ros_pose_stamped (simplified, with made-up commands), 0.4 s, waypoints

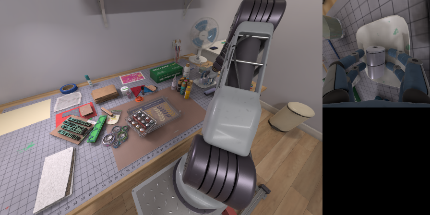R 793 -584 832, 43 -16 -89, -86 21 -46, 53, tips 18 -35 146, 18 35 146, -18 32 146, -18 -34 146. Base. Camera 297 149 1336, 59 -35 -73, -51 -86 0
pose: {position: {x: 0.7935, y: -0.5845, z: 0.8324}, orientation: {x: -0.594, y: 0.769, z: -0.202, w: 0.124}}
gripper: {position: 0.0534}
thumb: {thumb_x: 0.0184, thumb_y: -0.0346, thumb_z: 0.1461}
index: {index_x: 0.0184, index_y: 0.0348, index_z: 0.1463}
middle: {middle_x: -0.0184, middle_y: 0.0323, middle_z: 0.1459}
ring: {ring_x: -0.0184, ring_y: -0.0344, ring_z: 0.1461}
base: {forward: 0.0000, left: 0.0000, turn_left: 0.000}

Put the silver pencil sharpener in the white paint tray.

pose: {position: {x: 0.7799, y: -0.5758, z: 0.8621}, orientation: {x: -0.607, y: 0.759, z: -0.203, w: 0.122}}
gripper: {position: 0.0539}
thumb: {thumb_x: 0.0184, thumb_y: -0.0354, thumb_z: 0.1461}
index: {index_x: 0.0184, index_y: 0.0348, index_z: 0.1464}
middle: {middle_x: -0.0184, middle_y: 0.0372, middle_z: 0.1464}
ring: {ring_x: -0.0184, ring_y: -0.0355, ring_z: 0.1461}
base: {forward: 0.0000, left: 0.0002, turn_left: 0.000}
